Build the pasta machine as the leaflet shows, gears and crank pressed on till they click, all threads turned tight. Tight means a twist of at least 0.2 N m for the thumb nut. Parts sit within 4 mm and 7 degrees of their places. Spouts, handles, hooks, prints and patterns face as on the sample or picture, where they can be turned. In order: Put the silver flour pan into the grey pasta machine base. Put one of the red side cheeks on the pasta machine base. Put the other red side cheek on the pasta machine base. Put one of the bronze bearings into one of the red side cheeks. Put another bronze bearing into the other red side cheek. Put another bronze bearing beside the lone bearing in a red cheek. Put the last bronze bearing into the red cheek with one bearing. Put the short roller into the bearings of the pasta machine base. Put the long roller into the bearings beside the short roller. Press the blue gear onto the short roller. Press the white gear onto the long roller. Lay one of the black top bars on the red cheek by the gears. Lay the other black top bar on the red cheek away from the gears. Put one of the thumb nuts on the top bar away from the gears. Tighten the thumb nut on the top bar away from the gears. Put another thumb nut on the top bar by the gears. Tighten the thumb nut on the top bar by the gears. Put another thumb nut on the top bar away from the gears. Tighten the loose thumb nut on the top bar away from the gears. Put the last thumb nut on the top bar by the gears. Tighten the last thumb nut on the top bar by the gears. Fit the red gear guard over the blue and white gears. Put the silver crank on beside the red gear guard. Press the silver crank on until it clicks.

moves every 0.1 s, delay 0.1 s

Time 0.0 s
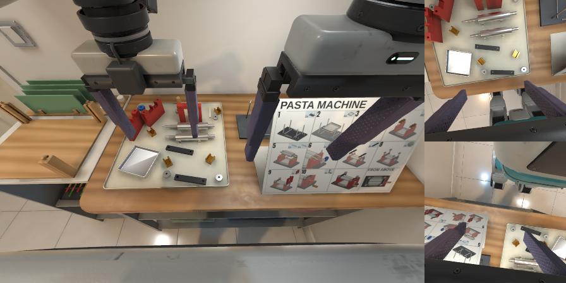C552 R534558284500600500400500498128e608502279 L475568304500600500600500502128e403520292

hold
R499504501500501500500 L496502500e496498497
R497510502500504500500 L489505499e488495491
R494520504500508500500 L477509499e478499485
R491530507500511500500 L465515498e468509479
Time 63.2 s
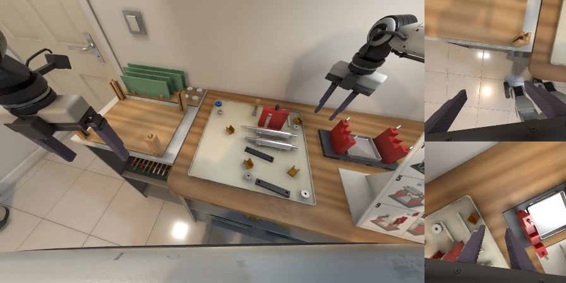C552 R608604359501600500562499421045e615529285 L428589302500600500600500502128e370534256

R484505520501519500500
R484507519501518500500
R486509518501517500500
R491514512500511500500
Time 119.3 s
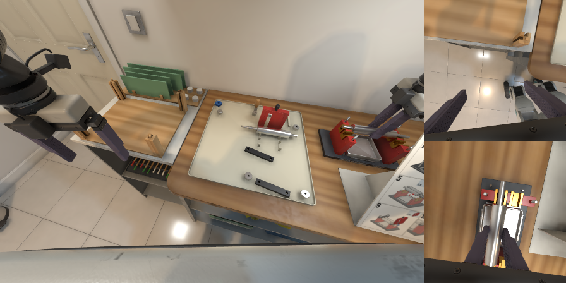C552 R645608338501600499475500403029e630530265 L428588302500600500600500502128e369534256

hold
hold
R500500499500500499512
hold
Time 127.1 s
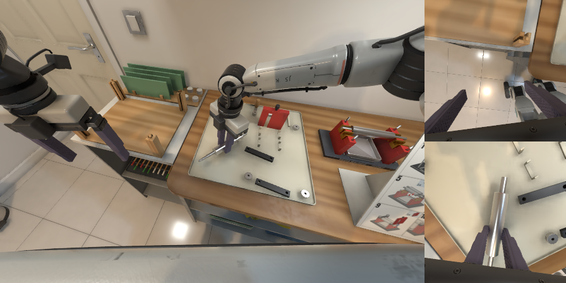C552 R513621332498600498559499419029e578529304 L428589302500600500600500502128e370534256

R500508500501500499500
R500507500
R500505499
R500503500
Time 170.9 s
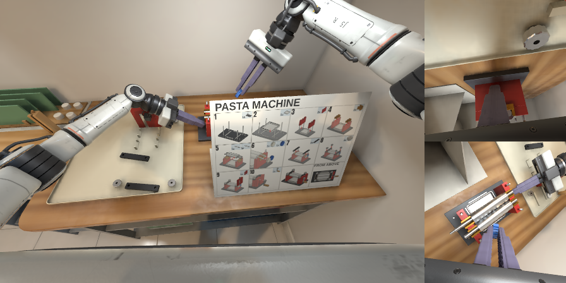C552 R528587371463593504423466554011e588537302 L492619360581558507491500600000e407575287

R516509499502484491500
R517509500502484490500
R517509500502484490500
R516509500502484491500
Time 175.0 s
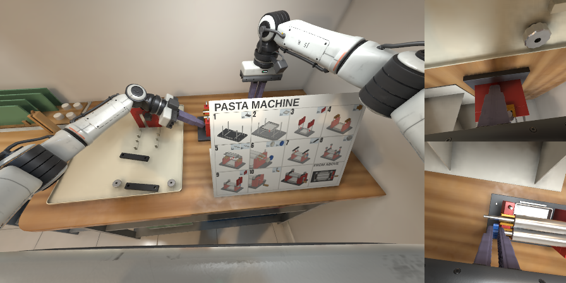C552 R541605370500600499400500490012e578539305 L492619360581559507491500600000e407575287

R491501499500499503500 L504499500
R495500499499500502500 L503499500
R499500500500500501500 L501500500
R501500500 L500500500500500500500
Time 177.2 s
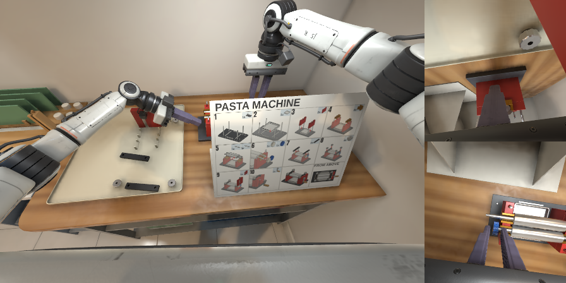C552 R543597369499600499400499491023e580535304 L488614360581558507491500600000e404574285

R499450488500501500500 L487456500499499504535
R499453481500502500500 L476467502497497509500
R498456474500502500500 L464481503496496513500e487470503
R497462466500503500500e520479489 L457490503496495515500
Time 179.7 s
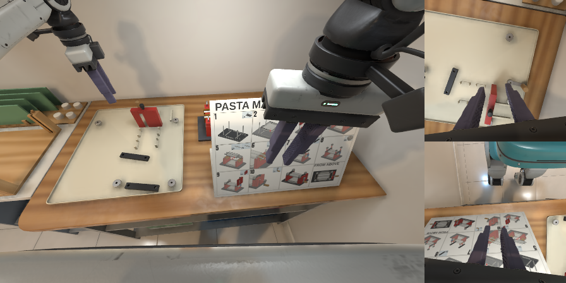C552 R536573291500600500401500512023e610512284 L411588364500600500460500592046e399535291

B500500476
R501500500500501500500 L502499501 B500500459
R502500500 B500500445
L502500501 B500500437
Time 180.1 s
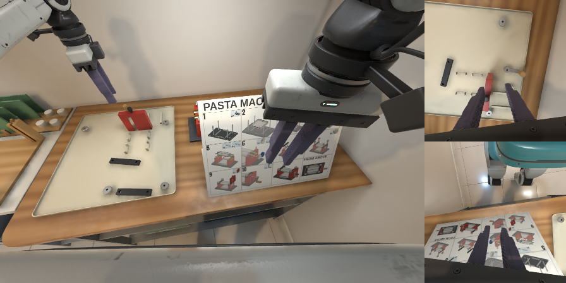C552 R536573291500600500401501513023e608512286 L412588364501600500460500592046e397535289

R501500499 L501500500 B500500435
B500500438
B500500446
B500500458
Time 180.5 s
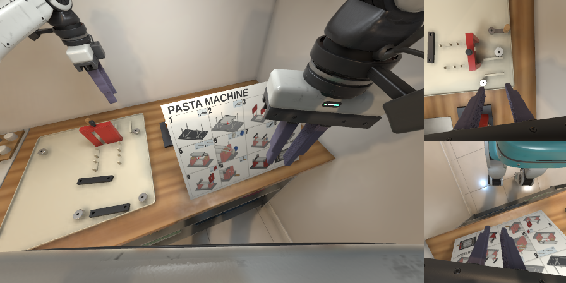C552 R536573291500600500401500513023e608512286 L412588364500600500460500592046e397535290

R499500500 B500500473
L498500499
R498500501 L497500499
hold
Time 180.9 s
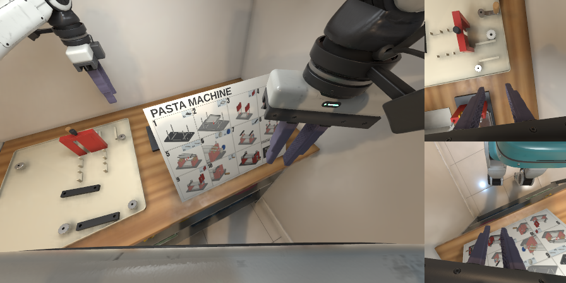C552 R536573291500600500401500513023e610512283 L412588364500600500460500592046e399535292

R500500500
hold
hold
hold
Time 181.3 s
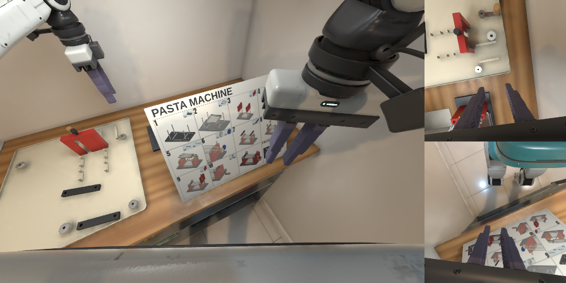C552 R536573291500600500401500513023e610512284 L411588364500600500460500592046e399535291

L495504498
L489508496
L480515493
L471521490
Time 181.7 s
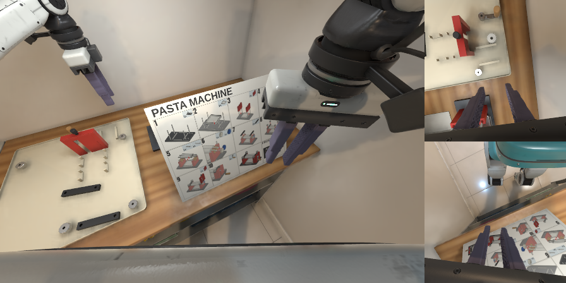C552 R536573291500600500401500513023e610512284 L408590363500600500460500592046e397536290

L466525488
L465526487
L465527487
L464527487
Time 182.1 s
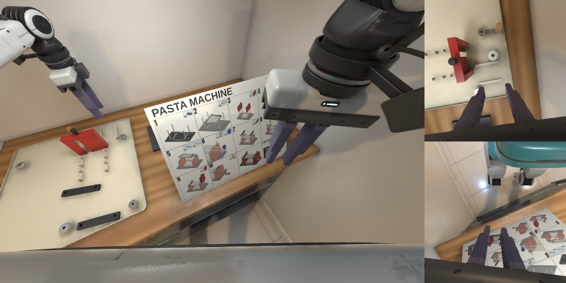C552 R536573291500600500401500513023e610512284 L393601358500600500460500592046e389541284

L465525487
L469522489
L477517492
L486510495e496500496
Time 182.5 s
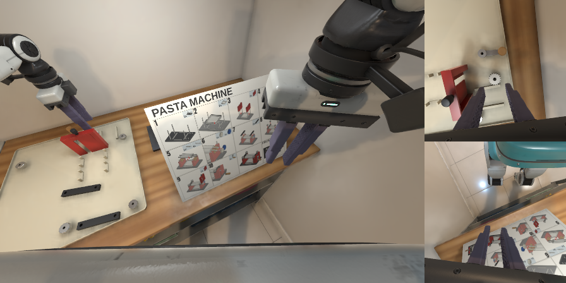C552 R536573291500600500401500513023e610512284 L379612352500600500460500592046e383546278

L493504498
L499501499
hold
L500500500
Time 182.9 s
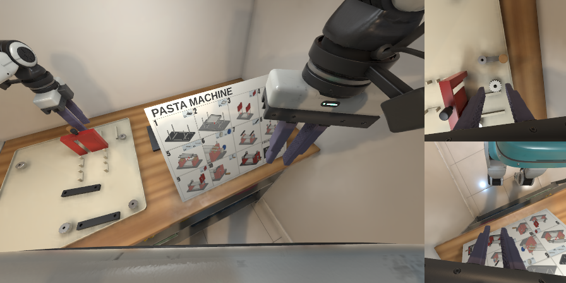C552 R536573291500600500401500513023e610512284 L376614351500600500460500592046e382546276

L499501500
L500507500
L500514500500499500500
L499521500
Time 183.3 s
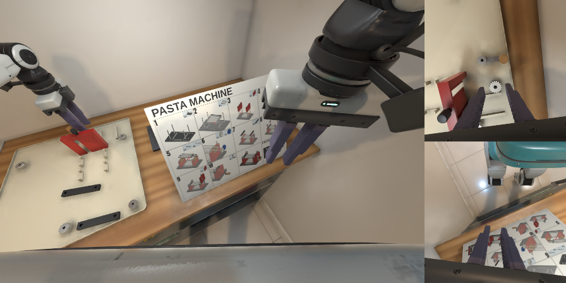C552 R536573291500600500401500513023e610512284 L376616351500600500460500592046e382547276

L500525500
L500521500
L500514500
L500506500
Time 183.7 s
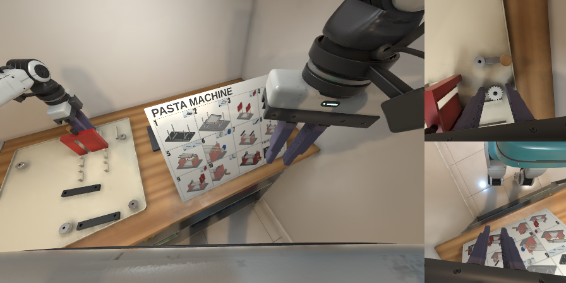C552 R536573291500600500401500513023e610512284 L376625351500600500459500591046e383551277

hold
L500500500
hold
L500500500500500500460
L500500500500500500460
L500500500500500500460
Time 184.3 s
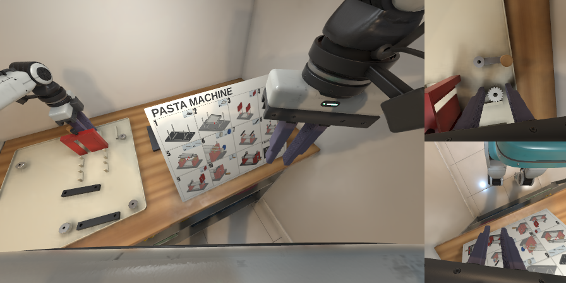C552 R536573291500600500401500513023e610512284 L376626351500600500459500591046e383551277

L500500500500500500460
L500500500500500500490
L500500500500500500490
L500500500500500500490
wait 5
L500493500
L500484500
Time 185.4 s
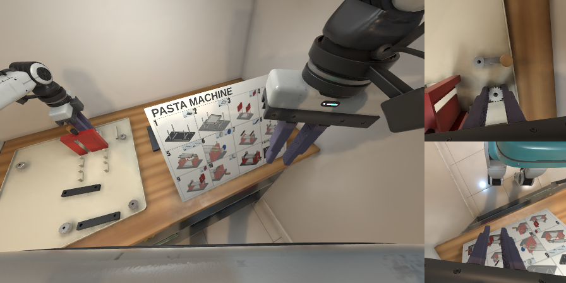C552 R536573291500600500401500513023e610512284 L376626351500600500459500591029e383551277

L500470500
L501459499
L504453497e496481498
L508453495e495479495
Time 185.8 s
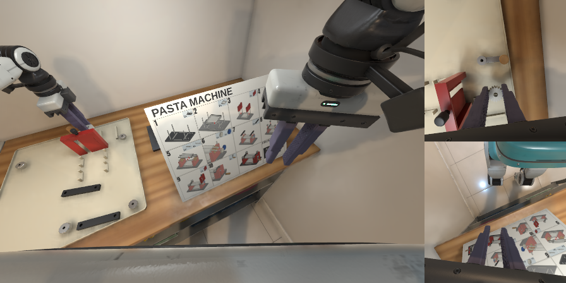C552 R536573291500600500401500513023e610512284 L376617351500600500459500591029e382547276

L516457489
L525464483
L533475478
L539487475
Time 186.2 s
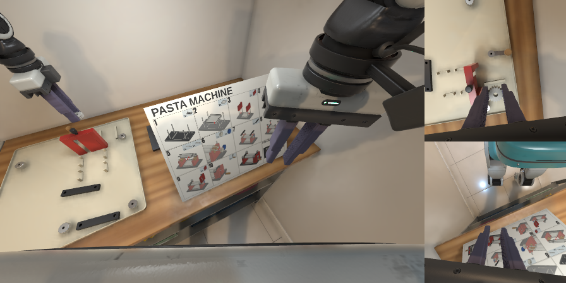C552 R536572291500600500401500513023e610512284 L383595347500600501459499591029e378539272

L541498473
L542505473
L542509473
L542510473
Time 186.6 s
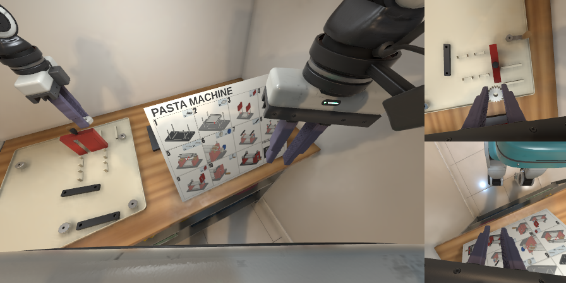C552 R536572291500600500401500513023e610512284 L401592335499600501460499591029e374540266

L540512474
L535514478e500501500
L522516486
L509515494
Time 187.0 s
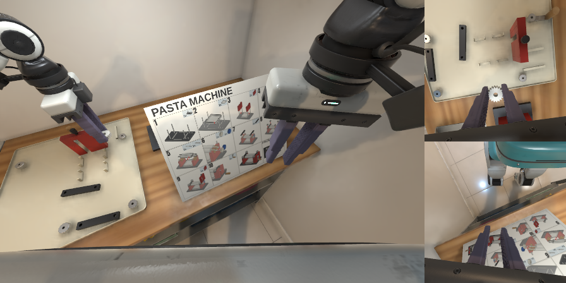C552 R536572291500600500401500513023e610512284 L417597324499600500459499591029e374542265

L502510498
hold
hold
hold
B500500503
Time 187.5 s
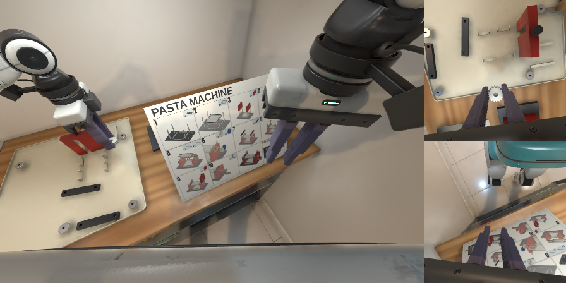C552 R536572291500600500401500513023e610512284 L420601323500600500460500591029e373543264

B500500510
B500500520
B500500531
R499500500 B500500541
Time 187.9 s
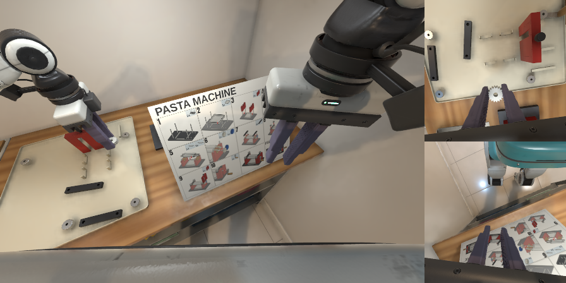C552 R536572291500600500401500513023e610512284 L420601323500600500459500591029e373543264

B500500550
L499500499 B500500558
B500500564
B500500570
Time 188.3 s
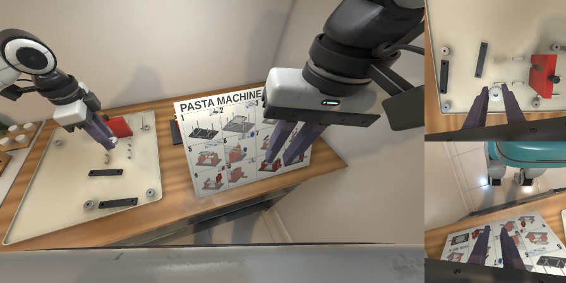C552 R535572291500600500401500513023e609512284 L420601323500600500459500591029e373543264

B500500574
R499500500 B500500577
B500500578
B500500577
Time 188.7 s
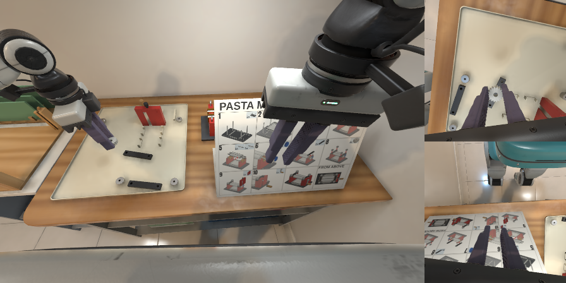C552 R535572291500600500401501513023e609512284 L420601322500600500459500591029e373543264

B500500575
B500500572
B500500568
B500500562
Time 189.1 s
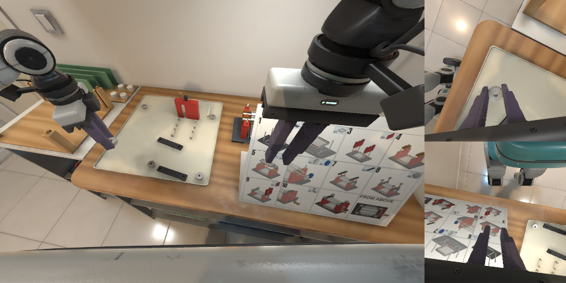C552 R535572291501600500401501513023e609512284 L420601322500600500459500591029e373543264

B500500554
R501500500 B500500546
B500500536
B500500526
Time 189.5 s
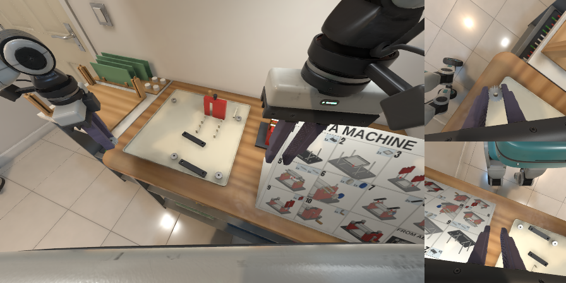C552 R535572291501600500401501513023e609512284 L420601322500600500460500591029e373543264

L501500501 B500500516
R501500500
L501500501
hold
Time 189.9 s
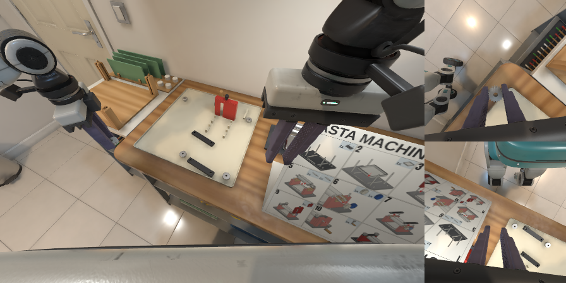C552 R536572291501600500401501513023e610512284 L420601323500600500459500591029e373543264

hold
hold
R493500504500499503504 L505497500501501498500
R485499508500498506500 L513493500502502495500
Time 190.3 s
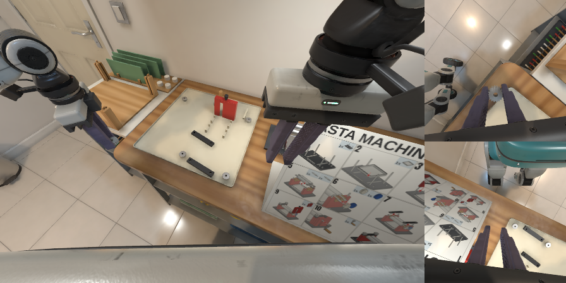C552 R536572291500600500401500513023e610512284 L420601323500600500459500591029e373543264

R474499514501497510500 L522488501503504491500
R463499520501495515500 L530484501505505487500
R458498522501494517500 L535481501506506485500
R457497523502494517500e494511509 L537479500506507484500
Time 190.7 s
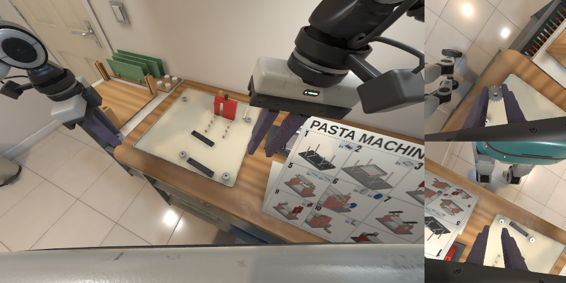C552 R527572296489599500401489509027e608515287 L427597323510599504463500593029e373542263

R456497523502494518500 L537479500506507484500
R456497523501494518500 L537479500506507484500
R457496523501495518500 L537479501506506484500
R457496524502495518500 L536478501506506485500
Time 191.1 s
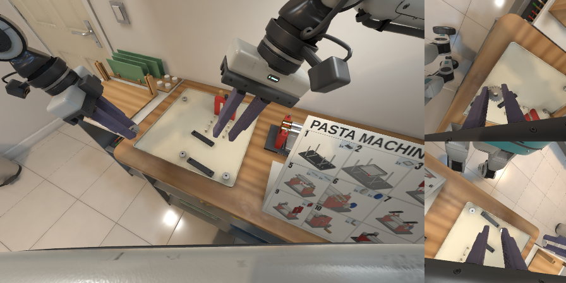C552 R505571307460592499408460499027e604522292 L445587323536592511474498597029e372543261

R457496523502494519500 L535478500506506485500
R457495522502494519500e487521511 L533480500505506486500e500500501
R458495522502495518500 L525485500504505489500
R461495521501495516500 L515490500503503493500
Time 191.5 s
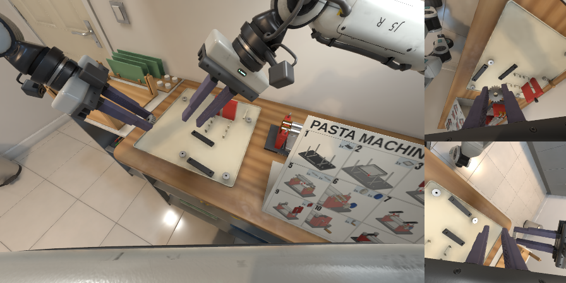C552 R486569317437578496423437490027e599531297 L461578323557581515482495598029e372543262

R471496515501496513500 L507495500501501496500
R482498510501498509500
R491499504
R497499501
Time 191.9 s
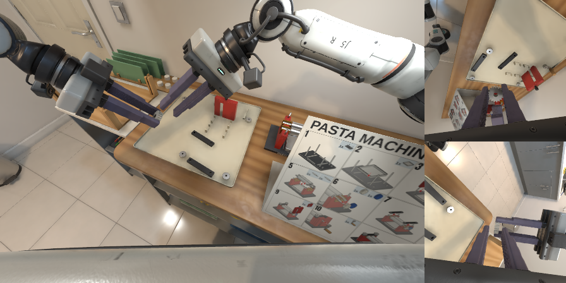C552 R474567323425565493436425485027e593540300 L465575323563577515485493599029e372544262

hold
hold
R497503500
R493506499
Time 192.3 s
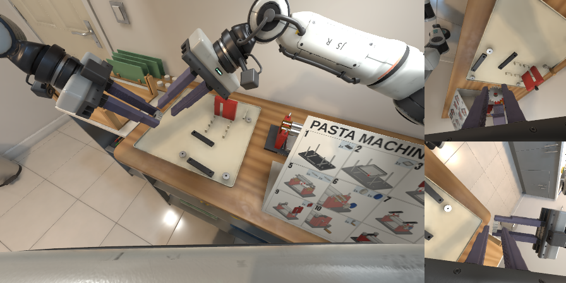C552 R473567324423564493437423485027e592540301 L465575323563577515485494599029e372544262

R490508498
R490508499
R491508499
R493506499
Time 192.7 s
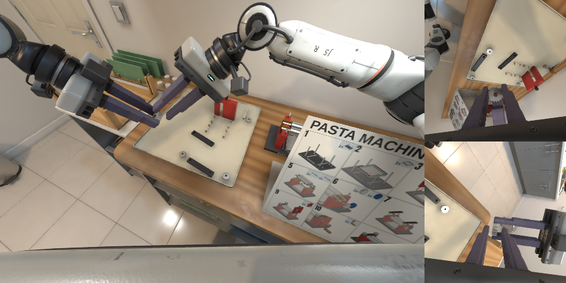C552 R468571324423564493437423485027e589541302 L465575323563577515485494599029e372544262

R496503500
hold
hold
R500500500500500500473
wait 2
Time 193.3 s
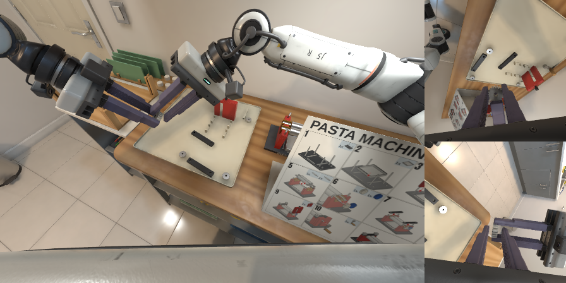C552 R467572324423564493437423485027e588542302 L465575323563577515485494599029e372544262

hold
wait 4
L500501500500500500514
hold
hold
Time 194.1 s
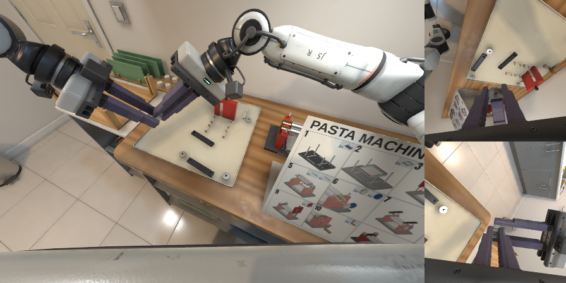C552 R467572324424564493437424485011e588542302 L465575323563577515485494599029e372544262

hold
hold
hold
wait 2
R507495501 L496493499
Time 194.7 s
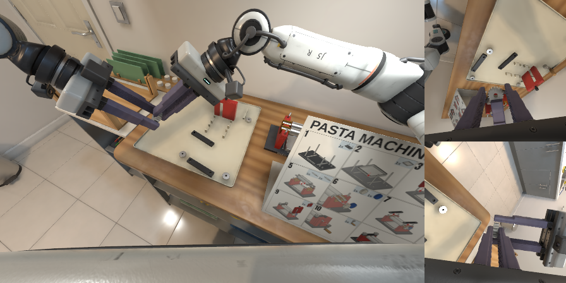C552 R467572324423564493437423485011e588542302 L465575323563577515485494599043e372544262

R514487501 L493487498501501500460
R519473501499501500500 L500491500503501499460
R521466501498502499500 L510499503504502498460
R523476501494506497500e514481493 L514504505503502498500
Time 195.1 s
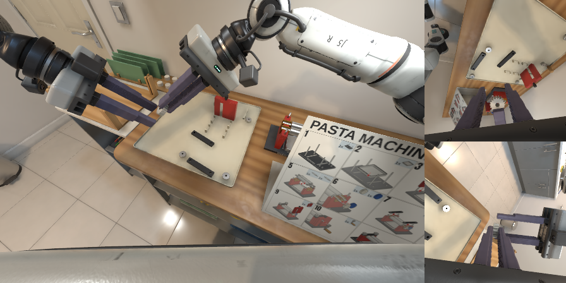C552 R472566324423564493437423486011e591539301 L464572323563576516485492599043e371543261

R524492500490511496500 L515506505503502499472
R525501499488513495500 L515507504503501499500
R525502499488513495500 L515506504503501498500
R524502500488513495500 L514507504502501498500
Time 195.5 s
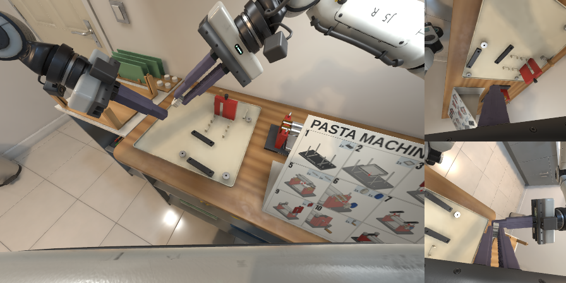C552 R483559324426567496433426505011e599533297 L470574325565574518488487598000e373545264

R524503500488514495500 L514507504503502499500
R524503499488514495500 L515507504503502499500
R525502499488513495500 L515507504503501498500
R525502499488513495500 L514506505503501498500
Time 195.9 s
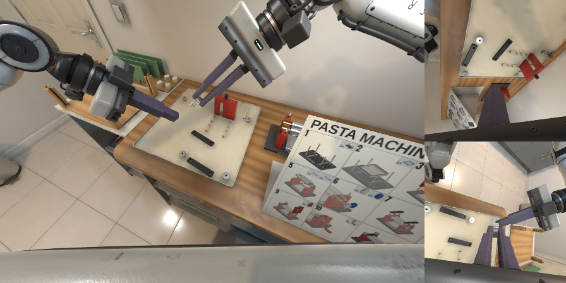C552 R493560324431572498432435533011e605530293 L477577327567572519490483598000e375547267

R524502499488513495500 L514507505503501499500
R524502499488514495500 L514507504503501499500e505501507
R525502499488514495500 L514506504502502498500
R525502498488513495500e510492490 L514506504503502498500
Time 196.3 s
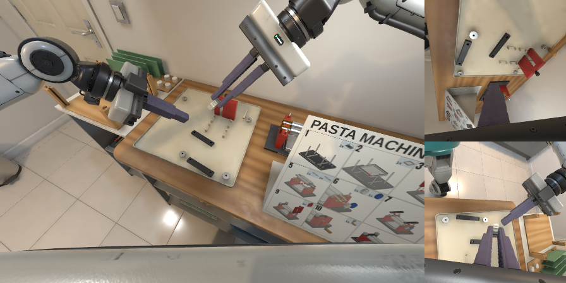C552 R506561323436577499438450560011e611528288 L484580329570569521492479597000e378549270

R524502498488513495500 L514508504503501499500
R524502499488513495500 L515507504503501499500
R525502499488514495500 L514506504503501498500
R525502499489514495500 L514506504503501498500
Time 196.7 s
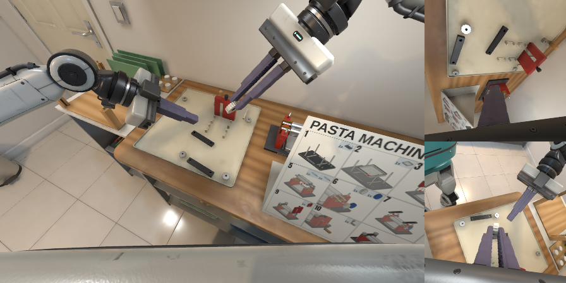C552 R515563323441581497448465578011e615526284 L489583331571567522493475597000e381551274

R525502499490514495500 L514507504502502499500
R525502499491515495500 L515507504502502499500
R525502499491516495500 L515507504503501498500
R524501499492516495500 L514506504503501498500
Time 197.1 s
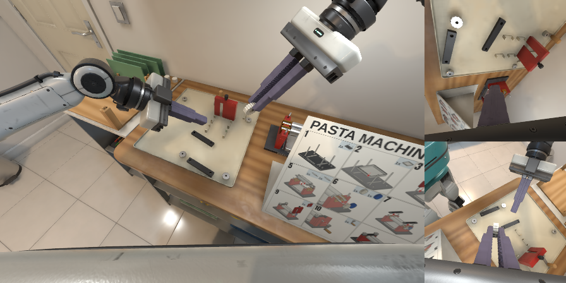C552 R528563322447585497468484593011e619525279 L497587333574564522496472596000e384554277

R524502499493517495500 L514506504503501499500
R525502500493517496500e509495486 L515507504503501499500
R525502500492516496500 L514507504503501499500
R525501499492516495500 L514507504503502498500
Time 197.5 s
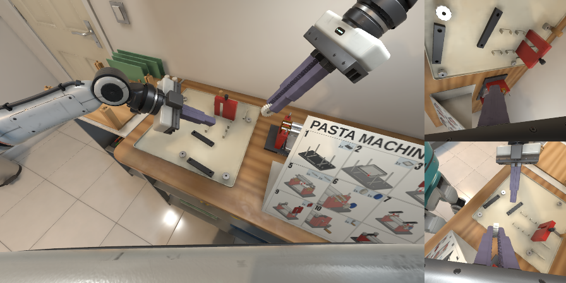C552 R537564322452587500489495599011e624524273 L502589334575562524496468595000e388557280

R524502499493516495500 L514507504503502498500
R525502499493516495500 L514506504503501499500
R525502499492517495500 L514506504503501499500
R525501499492517495500 L514507504503501498500
